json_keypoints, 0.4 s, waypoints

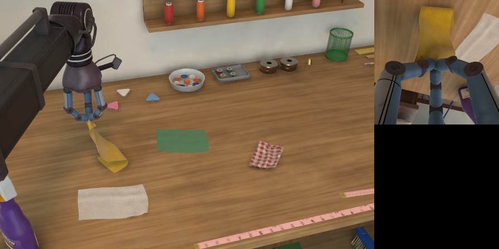R 704 261 963, 0 -1 -100, -81 -59 1, 1, tips 0 -10 143, 6 2 141, -8 3 142. Camera 84 -362 1580, 69 39 -60, 49 -87 0
{"arm": {"points": [705.0, 261.8, 1082.6, 712.7, 267.0, 962.5, 696.2, 254.8, 962.7], "thumb": [0.0, -10.1, 143.2], "index": [6.0, 2.2, 141.4], "middle": [-7.8, 2.9, 141.7]}}

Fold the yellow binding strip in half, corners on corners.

{"arm": {"points": [625.5, 302.2, 1082.6, 641.8, 314.1, 962.4, 607.9, 288.4, 962.8], "thumb": [0.0, 11.5, 128.5], "index": [-20.0, -11.6, 118.2], "middle": [19.6, -11.4, 118.8]}}
